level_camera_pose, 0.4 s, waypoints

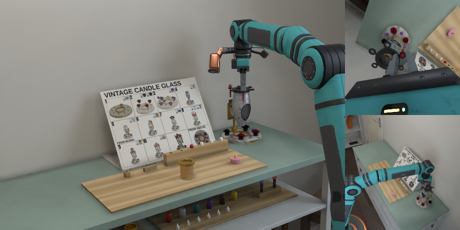R 267 394 1796, 1 100 1, -15 1 -99, 22. Camera 1424, -1 27 96, 100 4 0
R567598699501600501485501401022

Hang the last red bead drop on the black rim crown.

R564592697500600501485501401023
